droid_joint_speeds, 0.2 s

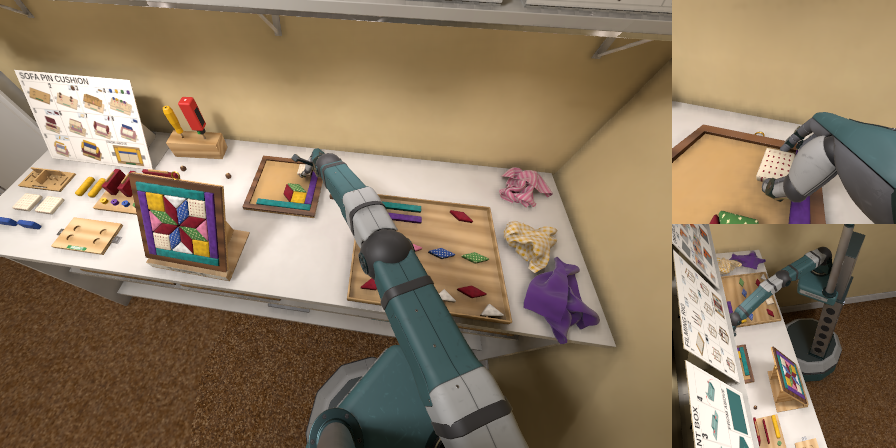R joints -65 83 30 18 49, 383 789 41, -27 50 -82, 88 48 0, 28, tips 15 17 124, 15 75 125, 6 45 64. Torso joints 616. Base. Head 46 58. Camera -12 223 754, 37 38 -85, 72 -69 0

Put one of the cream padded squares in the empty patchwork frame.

[0.00, 0.06, 0.02, -0.08, 0.06, 0.86, 0.000, 0.000, 0.000, 0.000, 0.000, 0.000, 0.000, 0.000, 0.000, 0.000, 0.000, 0.000, 0.00, 0.00, 0.00]
